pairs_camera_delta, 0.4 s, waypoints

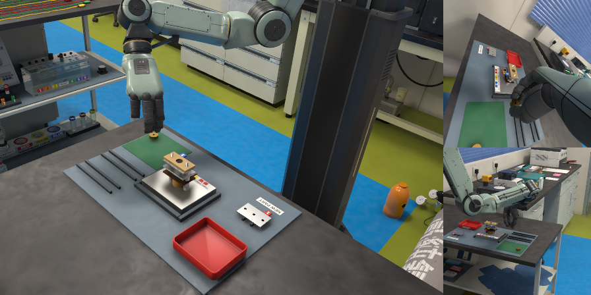R -171 -60 1003, -7 83 55, 25 55 -80, 14, tips 19 39 148, 31 72 149, 7 72 150, -13 52 68. Base. Camera 641, 8 -83 -56

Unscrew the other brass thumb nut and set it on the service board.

position x=-43 y=+10 z=+70 rotation rx=-1.2 ry=+15.6 rz=+10.8 grip=-14 thumb thumb_x=+1 thumb_y=+12 thumb_z=-3 index index_x=-1 index_y=-5 index_z=-1 middle middle_x=+0 middle_y=-6 middle_z=-2 ring ring_x=+0 ring_y=-1 ring_z=+0 | base forward=+0 left=+0 turn_left=+0.0
